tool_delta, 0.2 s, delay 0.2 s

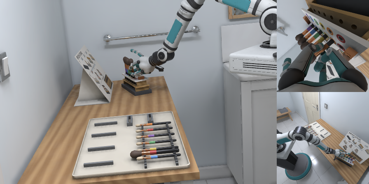R -66 446 2112, -70 40 59, -65 1 -76, 17, tips 0 -9 148, -20 7 93, 11 17 150, -11 17 150, -110 -36 130. Base. Camera 571, -3 26 97, 100 10 0

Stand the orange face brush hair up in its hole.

R502500500500504500485t500508496i500500500m499495498r501494498l499499499 B500500500
